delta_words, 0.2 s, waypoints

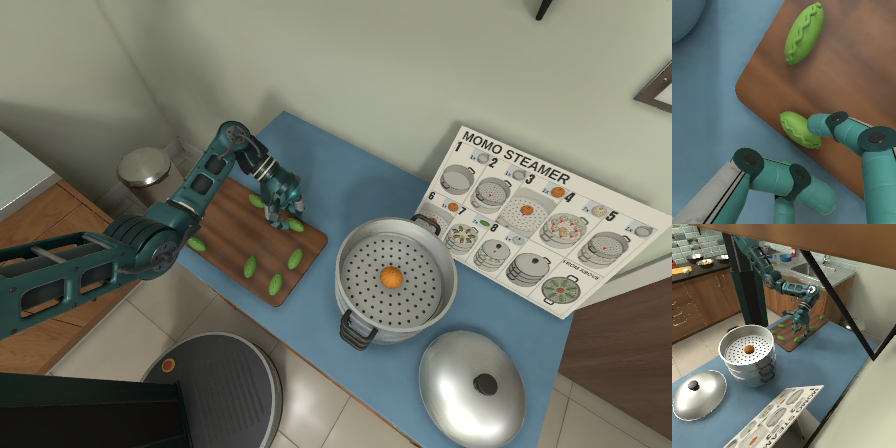R -93 669 396, 23 97 -12, -86 26 44, 45, tips 0 30 107, 27 16 153, -27 16 152. Base. Camera 739, 1 87 49, 100 -1 0

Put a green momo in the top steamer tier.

R down 23 ccw 1 close 1t500500499i500500500m500500500 B500500500
